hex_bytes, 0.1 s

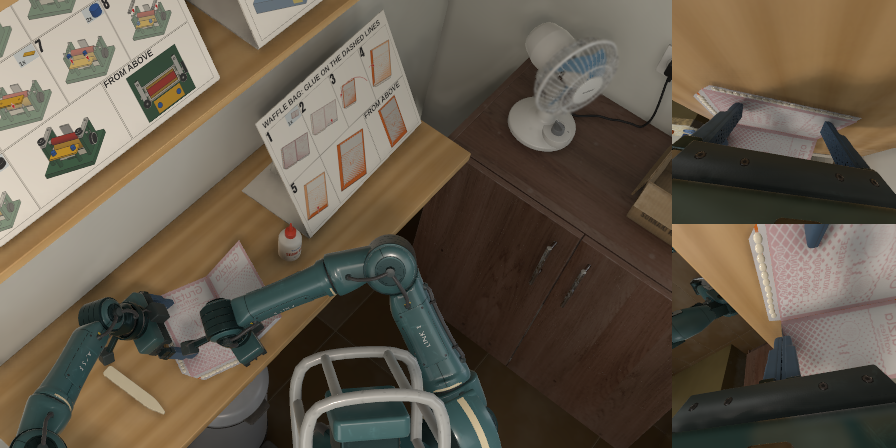R -54 1506 704, 21 94 26, -57 -9 82, 0. L -197 1535 743, 55 78 30, -48 0 88, 110. Base. Camera 1551, 6 84 54, 100 -7 0

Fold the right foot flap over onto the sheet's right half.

7DB80981A8688FE852FFF800800800800800800012800800800
